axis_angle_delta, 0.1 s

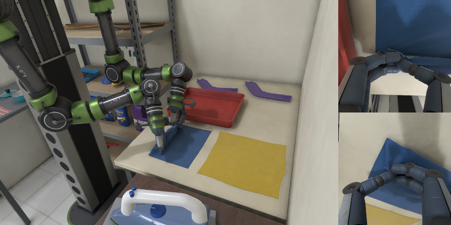R 423 -8 5, 5 -2 -100, -54 84 -4, 0, tips 0 -7 129, 12 3 131, -12 3 131. L 420 150 5, 0 -4 -100, 2 -100 4, 0, tips 0 12 127, 12 1 130, -12 3 128. Base. Camera 828 -572 592, -45 72 -53, 88 47 -11

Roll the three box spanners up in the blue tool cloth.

right position: 0.2 -0.3 0.0; rotation: 0.15 -0.99 -0.07 0.1; gripper: 0.8; thumb: 0.0 -0.9 0.0; index: 0.0 1.1 0.0; middle: 0.0 1.1 0.0
left position: 0.3 0.3 -0.1; rotation: 0.09 -0.93 0.35 0.2; gripper: 0.9; thumb: 0.0 0.6 0.2; index: 0.0 -1.5 0.1; middle: 0.0 -1.5 0.2
base: 0.0 0.0 0.0
